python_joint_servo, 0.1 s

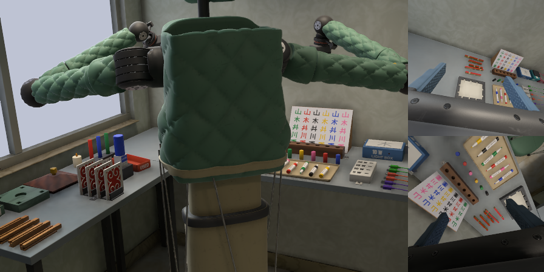R joints -46 72 66 125 93 -105 -4, 461 -631 446, 10 10 -99, -42 91 4, 110. L joints 70 46 -54 132 67 -62 -137, 660 19 558, 49 -70 -52, -71 -67 22, 110. Torso joints 874. Base. Camera -1462 374 771, 93 -22 -28, -24 -97 -5
right.servo_j([-0.802, 1.257, 1.154, 2.178, 1.626, -1.825, -0.072])
right.gripper.move(0.110)
left.servo_j([1.227, 0.804, -0.946, 2.300, 1.169, -1.079, -2.391])
left.gripper.move(0.110)
torso.move(0.874)
base.move(0.000, 0.000, 0.000)

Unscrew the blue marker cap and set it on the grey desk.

right.servo_j([-0.733, 1.235, 1.056, 2.187, 1.601, -1.782, -0.165])
left.servo_j([1.228, 0.803, -0.945, 2.300, 1.170, -1.080, -2.391])
